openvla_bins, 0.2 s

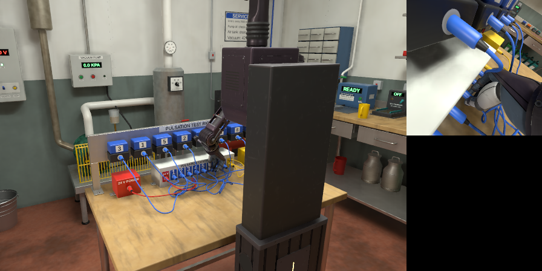R 44 156 1394, -25 90 36, 78 -4 63, 7, tips 14 27 105, 18 48 106, 1 45 106, -10 40 101, -23 40 92. Base. Camera 1414, 0 -96 -28

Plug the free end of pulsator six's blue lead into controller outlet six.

128 128 128 128 128 128 0 126 117 137 129 136 133 127 134 130 128 132 129 127 132 129 128 128 128
